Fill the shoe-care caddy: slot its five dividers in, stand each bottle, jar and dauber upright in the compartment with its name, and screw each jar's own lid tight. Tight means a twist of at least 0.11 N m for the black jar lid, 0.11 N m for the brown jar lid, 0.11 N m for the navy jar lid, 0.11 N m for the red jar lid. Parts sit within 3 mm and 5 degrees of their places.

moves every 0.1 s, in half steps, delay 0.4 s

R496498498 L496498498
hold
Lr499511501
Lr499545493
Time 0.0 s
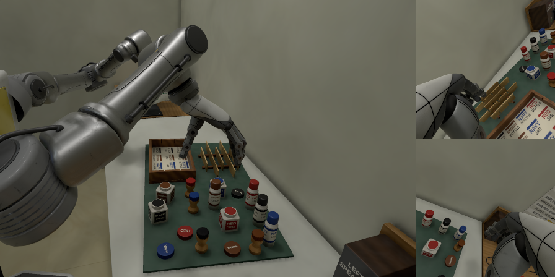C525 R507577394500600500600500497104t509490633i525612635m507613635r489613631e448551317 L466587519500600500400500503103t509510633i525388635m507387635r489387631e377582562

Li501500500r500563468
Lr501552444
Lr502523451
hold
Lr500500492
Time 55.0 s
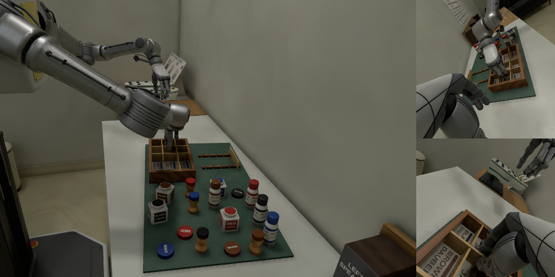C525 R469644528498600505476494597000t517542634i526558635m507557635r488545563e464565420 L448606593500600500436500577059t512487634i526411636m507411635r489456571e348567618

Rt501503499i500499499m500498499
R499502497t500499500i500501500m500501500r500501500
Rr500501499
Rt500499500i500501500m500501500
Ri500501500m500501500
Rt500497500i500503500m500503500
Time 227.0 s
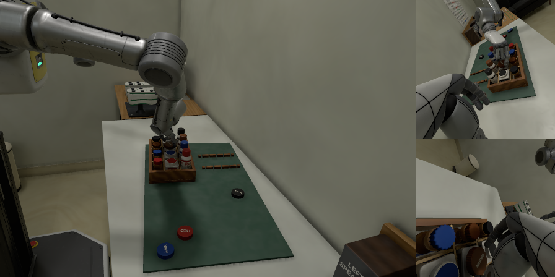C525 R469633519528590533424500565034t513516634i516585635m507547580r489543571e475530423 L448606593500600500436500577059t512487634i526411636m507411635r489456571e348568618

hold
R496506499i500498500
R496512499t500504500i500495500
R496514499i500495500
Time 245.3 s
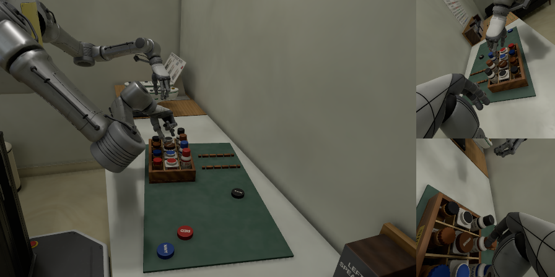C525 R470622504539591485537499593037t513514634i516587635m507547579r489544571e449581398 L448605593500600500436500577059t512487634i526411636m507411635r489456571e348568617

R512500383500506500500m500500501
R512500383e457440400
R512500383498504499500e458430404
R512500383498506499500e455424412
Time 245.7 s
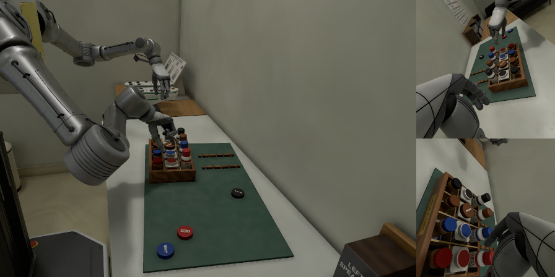C525 R472621480539591484539500592037t513514634i516587635m507547580r489544571e443573374 L448606593500600500436500577059t512487634i526411636m507411635r489456571e348568617

R511500385500506500500
R511500385500506500500
R511500385
R511500385500504500500
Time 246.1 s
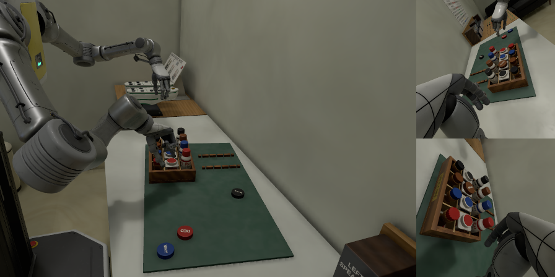C525 R475621459539591483541500591037t513514634i516587635m507547580r489544571e436563358 L448605592500600500436500577059t512487634i526411636m507411635r489456571e348568617

R512500383500504500500
R511504385500504500500
R511510385500504500500
R511528391498504499500
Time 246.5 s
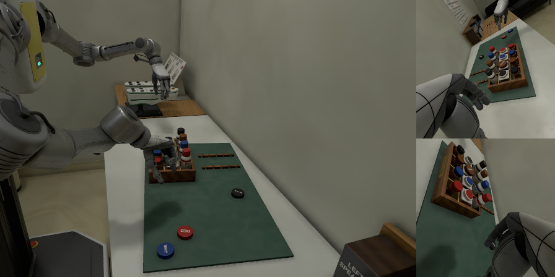C525 R478621432538591481545500589037t513514634i516587635m507547580r489544571e421542339 L448605592500600500436500577059t512487634i526411636m507411635r489456571e348568617

R510548400
R507570420500502500500
R504588442500502500500
R501584467
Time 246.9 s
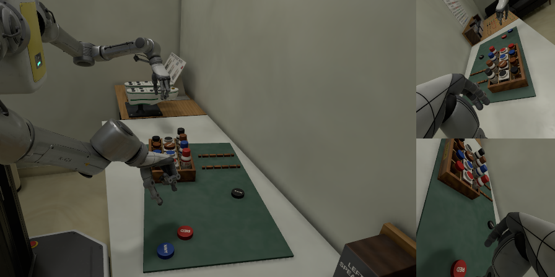C525 R480622408537591481547500588037t513514634i516587635m507547580r489544571e411530332 L448605592500600500436500577059t512487634i526411636m507411635r489456571e348568617

R499566485
R499538497
R497516501
hold
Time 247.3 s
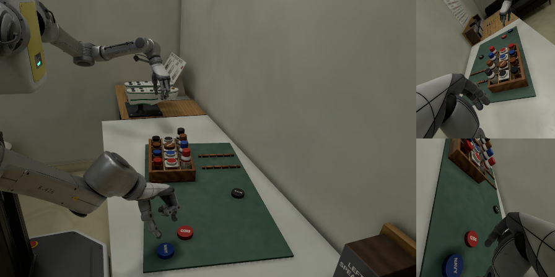C525 R482638393537591480548500588037t513514634i516587635m507547580r489544571e403542331 L448605592500600500436500577059t512487634i526411636m507411635r489456571e349568617

hold
hold
hold
hold
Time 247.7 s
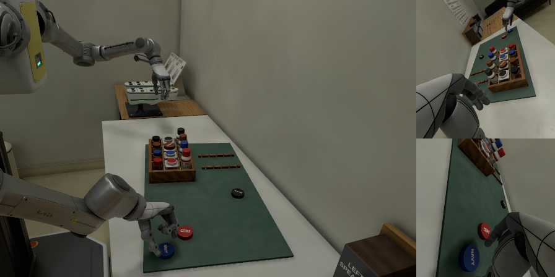C525 R482645392537591480548500588037t513514634i516587635m507547580r489544571e402548332 L448605592500600500436500577059t512487634i526411636m507411635r489456571e349568617

R499496502
hold
R497496501
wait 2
R499506504
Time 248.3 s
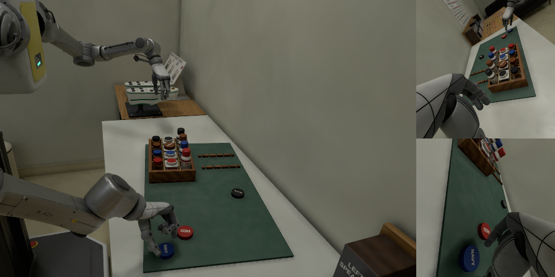C525 R482645393537591480548500587037t513514634i516587635m507547580r489544571e402547332 L448605592500600500436500577059t512487634i526411636m507411635r489456571e349568617

R502516507e510516508
R501524504e507522509
R499524502
R498522499
R498516499
hold
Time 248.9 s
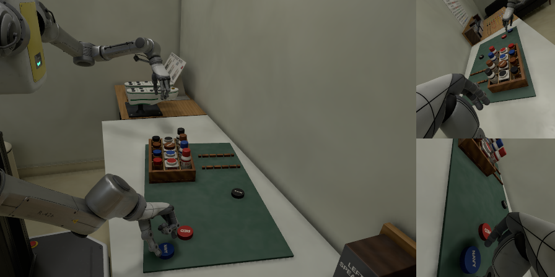C525 R482647393537591480548500587037t513514634i516587635m507547580r489544571e403549333 L448605592500600500436500577059t512487634i526411636m507411635r489456571e349568617

hold
R497498501
hold
Ri500498500
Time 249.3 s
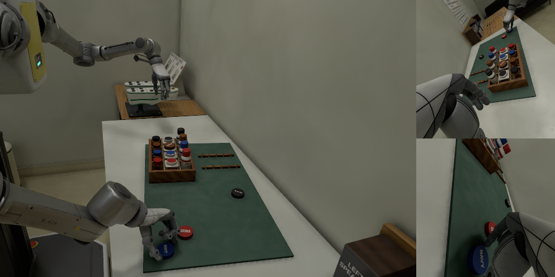C525 R483652393537591480548500587037t513514634i516587635m507547580r489544571e402554334 L448605592500600500436500577059t512487634i526411636m507411635r489456571e349568617

R498500499t500503500i500495500
R498502499i500495500
Rt500503500i500495500
Rt500503500i500494500
hold
Rt500503500i500494500
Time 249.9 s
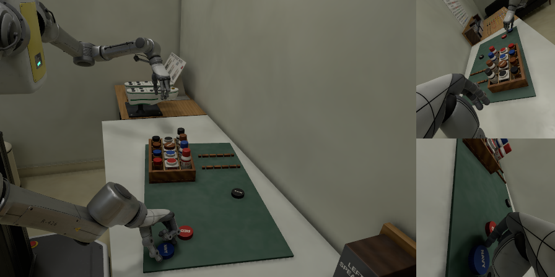C525 R483652393537591480548500587035t513515634i516585636m507547580r489544571e402554334 L448605592500600500436500577059t512487634i526411636m507411635r489456571e349568617

Rt500504500i500494500
Rt500501500i501497500
Rt500506499i501493498m500500499r500500499
Rt501511498i502487497m500500496r500500497
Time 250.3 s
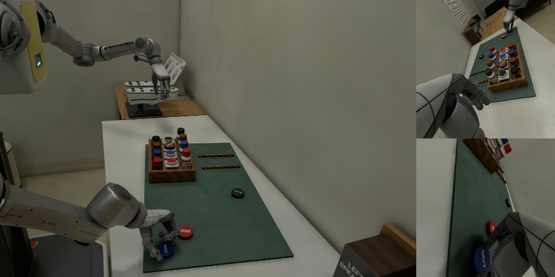C525 R483652393537591480548500587028t513518634i516579636m507547580r489544571e402554335 L448605592500600500436500577059t512487634i526411636m507411635r489456571e349568617

Rt501515498i502485497
Rt501514498i502486497m500500496r500500497
Rt501515498i502485497m500500497r500500497
R498496499t501515498m500500497r500500497
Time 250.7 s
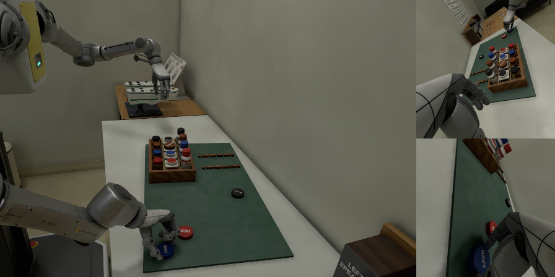C525 R483652393537591480548500587027t513519634i516577635m507547580r489544571e402554335 L448605592500600500436500577059t512487634i526411636m507411635r489456571e349568617

R498482499t501515498m500500497r500500497
R497460501t501513498i502487497m500500497r500501497
R497434508500498500500t501508499i501492499m500500497r500501497
R496414518500496500500t500507499i500493499m500500497
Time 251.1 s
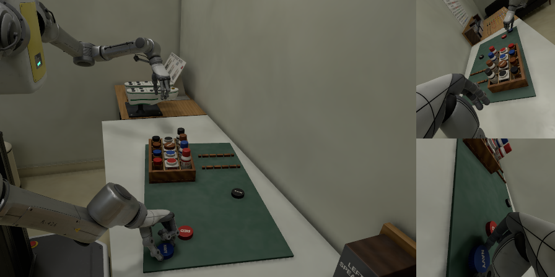C525 R482652393537591480548500587026t514520634i516576635m507547574r489544566e402554334 L448605592500600500436500577059t512487634i526411636m507411635r489456571e349568617

R495404538500488500500t500507499m500501498r500501498
R492408559500480500500t501508499i501491498
R491422578500474500500t501510499i502489498m500501499
R489436590500470500500t500508499i501491498r500501499
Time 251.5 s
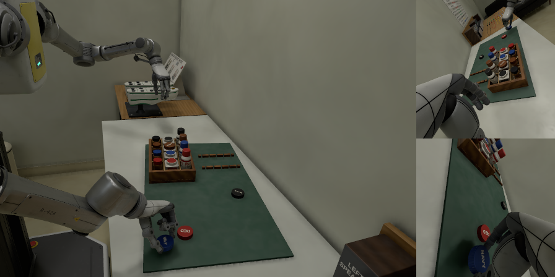C525 R482643394537591480548500588026t513520634i517577636m507547571r489545563e403547333 L448605592500600500436500577059t512487634i526411636m507411635r489456571e349568617

R488450600502466501500t501510499i501490498
R488462606502460501500t501512498i501489497m500500499
R487474608500452500500t501514498i502487498
R486480610500448500500t501515497i502486497
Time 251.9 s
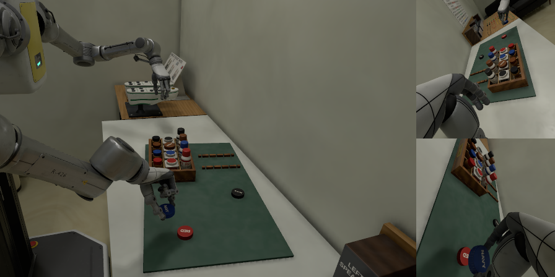C525 R481624410540590486532500595027t513519634i516577636m507548569r489546561e414528334 L448605592500600500436500577059t512487634i526411636m507411635r489456571e349568617

R486486610502444501500t501516497i502485497
R488492610501442503500t501515497
R488496610499442502500t501515497
R490496611499444502500t501515497
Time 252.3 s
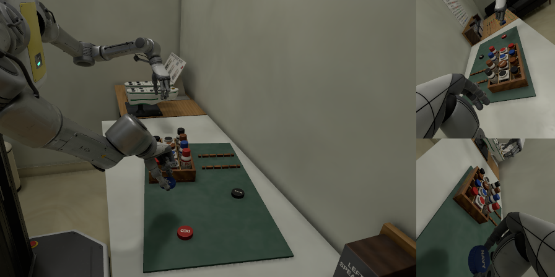C525 R479618433543590500500500600027t513520634i516576636m507548568r489547561e429526341 L448605592500600500436500577059t512487634i526411636m507411635r489456571e349568617

R488496610500446500500t501515498
R491498609500450500500t501515498
R490500611499456502500t501515498
R490504611499460502500t501515497
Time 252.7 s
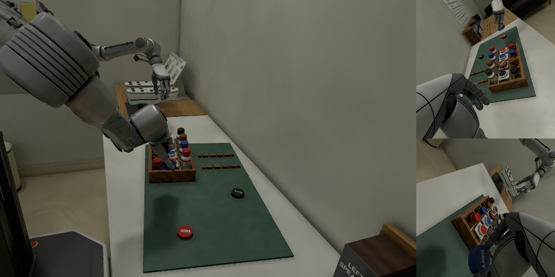C525 R476618457539590517460500592026t514520634i516576636m507548568r489547561e450520358 L448605592500600500436500577059t512487634i526411636m507411635r489456571e348568617

R488512610500466500500t502515497
R488522606500472500500t502515497e543518630
R489538596500478500500t502515498
R491552578500482500500
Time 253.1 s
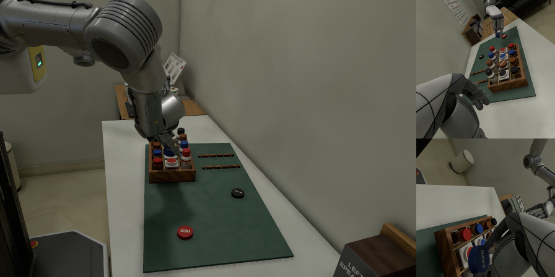C525 R475618480531591529433500574027t513520634i516576636m507548568r489547561e468512386 L448605592500600500436500577059t512487634i526411636m507411635r489456571e348568617

R493554544
R497546516
R498526499
Rt501513498i501487497
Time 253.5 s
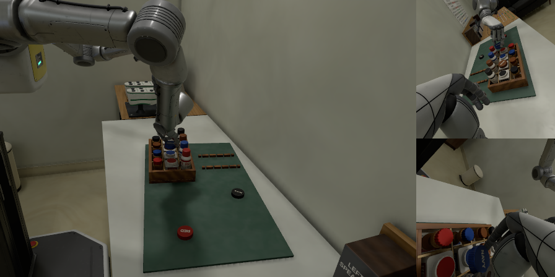C525 R473624499526591533422500562027t514520634i516576636m507548568r489547561e474515405 L448606593500600500436500577059t512487634i526411636m507411635r489456571e348568617

Rt501508499i501492498
Rt501507499i501493499m500500501
Rr500499501
Rm500500502
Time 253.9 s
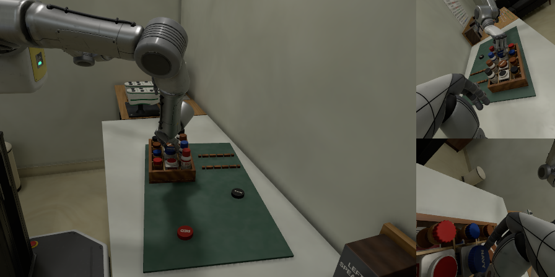C525 R472632503525591534420500560027t513520634i516576636m507548568r489547561e475523412 L448605592500600500436500577059t512487634i526411636m507411635r489456571e348568617

R499498496
hold
R498500495
hold
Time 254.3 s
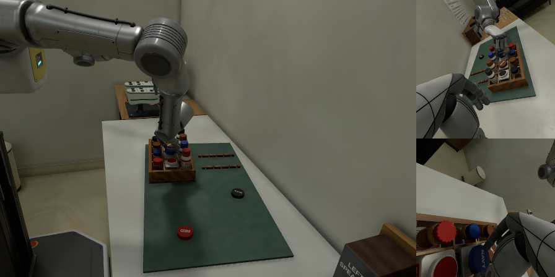C525 R472632503526591534420500560027t513519634i516577636m507548569r489546561e475523412 L448606593500600500436500577059t512487634i526411636m507411635r489456571e348568617

R499498497
hold
R499500502
R497504509500498500500
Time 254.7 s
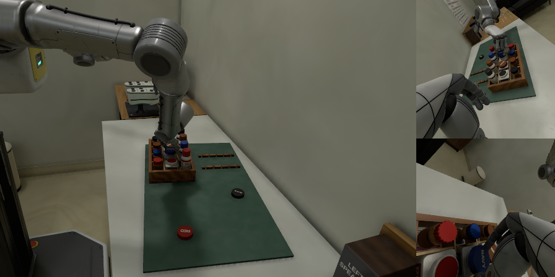C525 R472633502526591534420500560027t513519634i516577636m507548570r489546561e475523412 L448605593500600500436500577059t512487634i526411636m507411635r489456571e348568617

R496506511
R497506508
R500506500
R499506497
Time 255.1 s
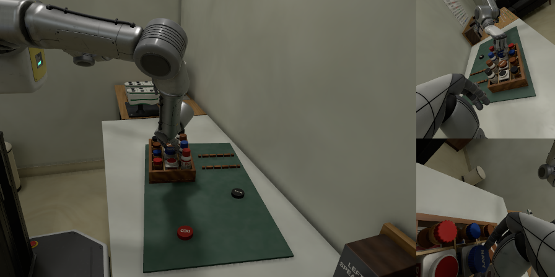C525 R472633503525591534420500560027t513519634i516577636m507548570r489546561e475524413 L448605592500600500436500577059t512487634i526411636m507411635r489456571e348568617

R497506497
R497506497
hold
hold
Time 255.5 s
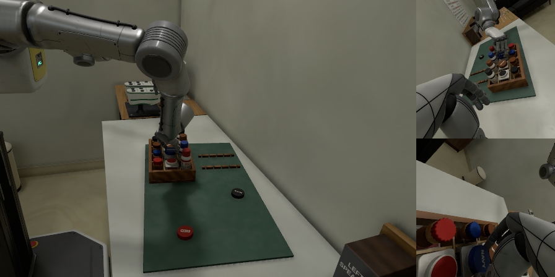C525 R472635504525591534420500560027t513519634i516577636m507548570r489546561e475525414 L448606593500600500436500577059t512487634i526411636m507411635r489456571e348568617

hold
R497500501500524500500
R497502503500548500500
R497502501500568500500t502508499r500500501
R498502499501578498500t502510499i501491498
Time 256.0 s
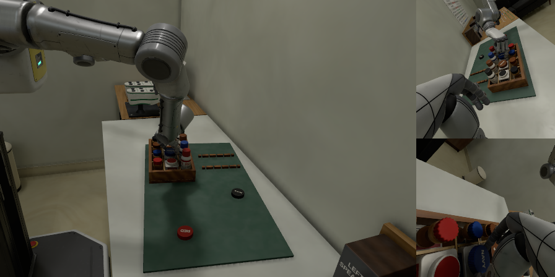C525 R472635504525591534420500560027t513519634i516577636m507548570r489546561e475526414 L448605593500600500436500577059t512487634i526411636m507411635r489456571e348568617

R501502498501592498500t502511499i501490498m500500499r500501499
R504500499501602498500t502513498i501488497m500500498e425658465
R504500501501608496500t502514498i501487497
R505500504501606496500t502515498i502485497e438626544
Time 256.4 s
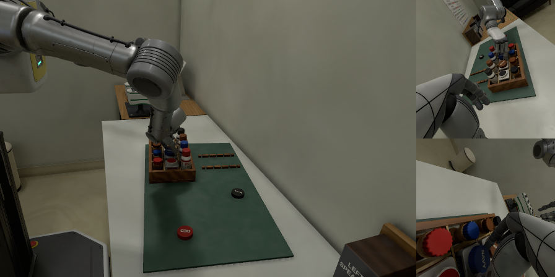C525 R472636505535591522445500584027t513519634i516577636m507548570r489546562e469544399 L448605593500600500436500577059t512487634i526411636m507411635r489456571e348568617

R506500502501598496500
R504500501499590496500e459580574
R503500499499576496500i502486497
R503500499499562496500
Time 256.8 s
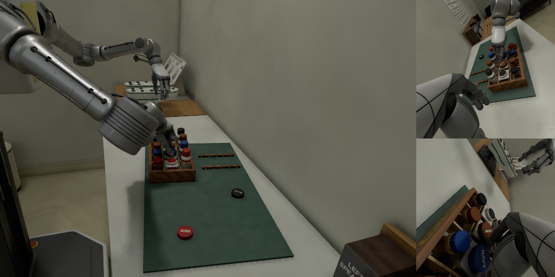C525 R473636504540591494513501599027t513520634i515576635m507548568r489547561e455573398 L448605592500600500436500577059t512487634i526411636m507411635r489456571e348568617

R501500498499538497500
hold
hold
R501498498t502510498i501491498
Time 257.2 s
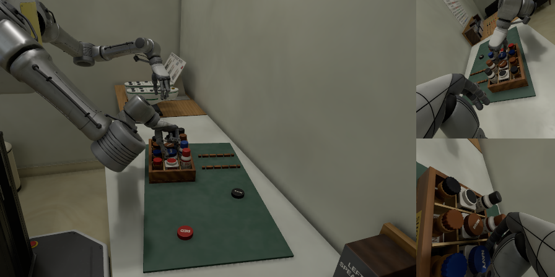C525 R474636504531591473566500575027t513519634i516576635m507548568r489547561e448586411 L448606593500600500436500577059t512487634i526411636m507411635r489456571e348568617

Rt500504500i500497500
Rt500499500i500501500
hold
Ri500501500
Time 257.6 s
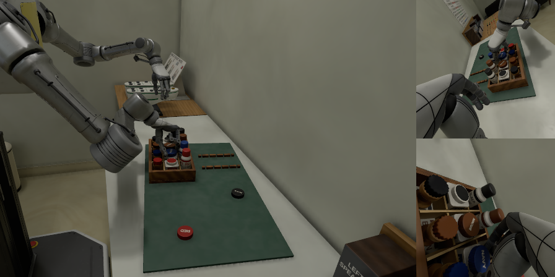C525 R474636504528591469574500567027t513519634i516576635m507548568r489547561e447588414 L448605593500600500436500577059t512487634i526411636m507411635r489456571e348568617

R499496497t500500499i500501500
R499494497t500498500i500503500
R499492497500496500500t499495500i500509500m500499504r500499503
R497488497500478500500t499496500m500499507r500498506
R498484495500454500500t500499500i500505500m500498508r500497507e529460453
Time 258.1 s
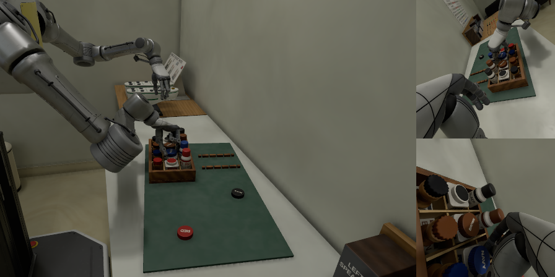C525 R474636504528591469574500567030t513517634i516577636m507548568r489547561e447588414 L448606593500600500436500577059t512487634i526411636m507411635r489456571e348568617

R496488492500434500500t500502500m499500507r500499506e536442434
R494494492502422501500t501503500r500499504e537430426
R494498492502410501500m500501503r500500503e540416423
R495500490501400503500e547396434
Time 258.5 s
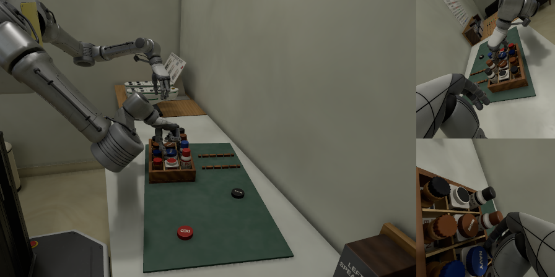C525 R474634504533590473562500578037t512513634i516586636m507547575r489544566e449584409 L448606593500600500436500577059t512487634i526411636m507411635r489456571e348568617

R496500488501394503500t500501500e556374456
R498498489501394503500
R500498489501402504500
R501496490502414505500
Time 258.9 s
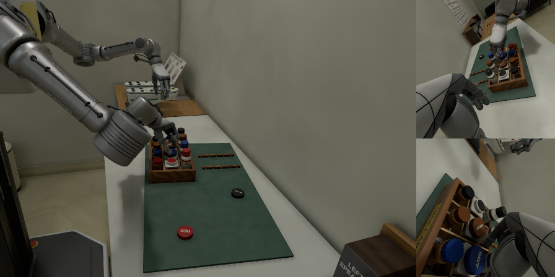C525 R473633504543590497505501600035t513516634i516586636m507547580r489544571e458568395 L448605592500600500436500577059t512487634i526411636m507411635r489456571e348568617

R505494491501428504500
R505494491499442504500
R505494493497464501500
hold
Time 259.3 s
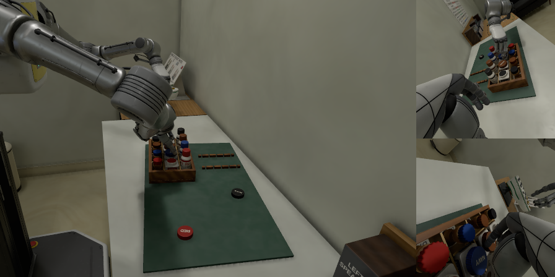C525 R472634503535590526440501580034t513516634i516586636m507547580r489544571e471538400 L448605592500600500436500577059t512487634i526411636m507411635r489456571e348568617

hold
R497500497499500502500
hold
R498500499i500498500
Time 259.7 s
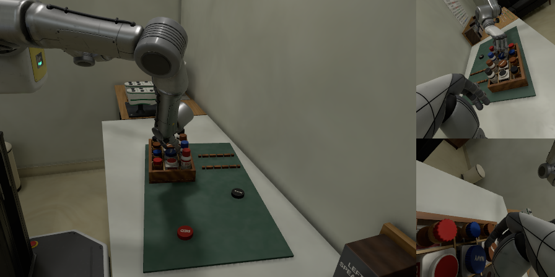C525 R473633503527590534420501560034t513516634i516586636m507547580r489544571e475523412 L448606593500600500436500577059t512487634i526411636m507411635r489456571e348568617

R496506499t501503500i500495500
R494512498i500495500
R497512497t500503500i500494500
R499508497t500503500i500494500
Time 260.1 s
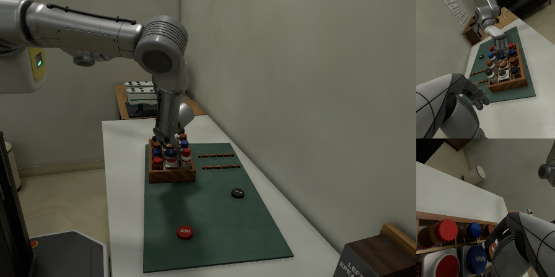C525 R473633503526591534420500560034t513516634i516585636m507547580r489544571e475522414 L448606593500600500436500577059t512487634i526411636m507411635r489456571e348568617

R499504497t500503500i500497500
Rt500501500
Rt500506499i501493498m500500499r500500499
R498500499500504500500t501511498i502487497m500500496r500500497
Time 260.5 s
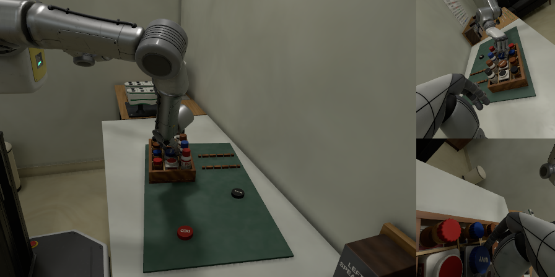C525 R472636503526591534420500560028t513519634i516580636m507547580r489544571e475524414 L448605593500600500436500577059t512487634i526411636m507411635r489456571e348568617

R496502501500522500500t501514498i502485497
R495502502502546501500t501514498m500500497r500500497
R492502504502566501500t501514498m500500497r500500497
R495502502500578500500t501515497m500500497r500500497e432662404
R497502503499590497500t501515498m500500497r500500497
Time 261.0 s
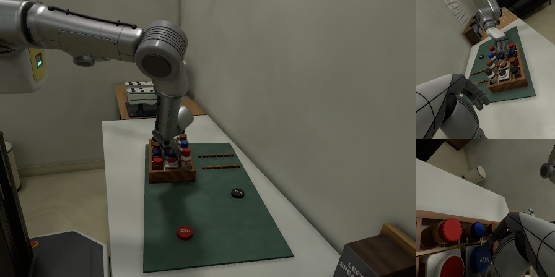C525 R472636503526591533422500562026t514520634i517577635m507547577r489544569e475527411 L448606593500600500436500577059t512487634i526411636m507411635r489456571e348568617

R498500506501602496500t501515497m500500497r500501497e411670477
R500500506501608496500t501515497m500500497r500501497
R502500507501606496500t501514497m500500497r500501497
R502500505501598496500t501514498i501486497m500501497
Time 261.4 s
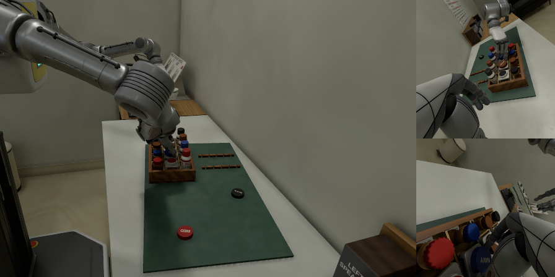C525 R472636504537591517459500591026t514520634i517577635m507547573r489544566e463557394 L448605592500600500436500577059t512487634i526411636m507411635r489456571e348568618

R502500505499588496500t501514498r500501498e451582582
R503500503499576497500t501514498
R501500503499562497500t501515497r499501499
R499500502499538497500t501515497
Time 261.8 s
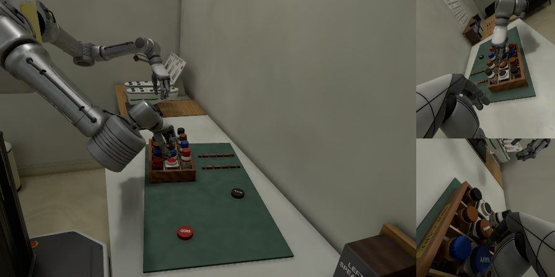C525 R472636504539591487531500595026t514520634i517577635m507548569r489545562e448583401 L448605593500600500436500577059t512487634i526411636m507411635r489456571e348568617

Rt501515497r500501500
Rt501515498
R499498497t501515498
Rt501511498i501490498
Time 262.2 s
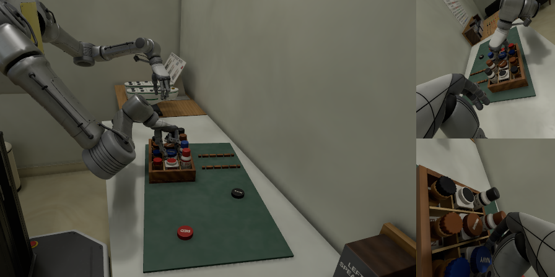C525 R473636504528591470572500569027t514520634i516577635m507548568r489546560e441593413 L448606593500600500436500577059t512487634i526411636m507411635r489456571e348568617

Rt500504500i500497500
Rt500499500i500501500
hold
Ri500501500
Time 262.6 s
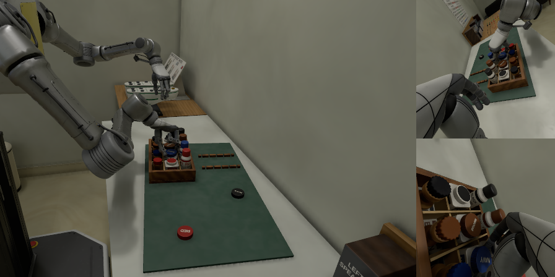C525 R473636504528591469574500567027t513520634i516577635m507548568r489547560e441593414 L448606593500600500436500577059t512487634i526411636m507411635r489456571e348568617

Rt500499500
R499496497t499497500i500503500
R499494497t499496500i500506500m500499504r500498503
R499492497500498500500t499498500m500499507r500497506
R497488497500478500500t500501500m500498508r500497507e521478478
R496484494500454500500m500500506r500499506
R496488492500434500500m500500505r500500505
R495494490500422500500
